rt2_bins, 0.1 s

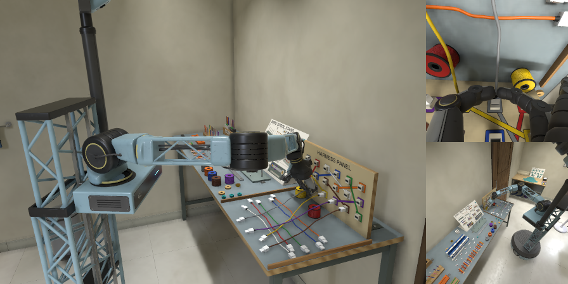R 818 372 62, 33 21 -92, -44 90 5, 1, tips 0 -15 158, 30 125 157, 0 9 161, -30 125 157. Base. Camera 555 -997 719, -12 95 -29, 99 11 -4

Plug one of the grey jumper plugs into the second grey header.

0 131 129 128 128 128 128 255 128 134 123 128 125 130 128 116 120 128 126 130 128 128 128
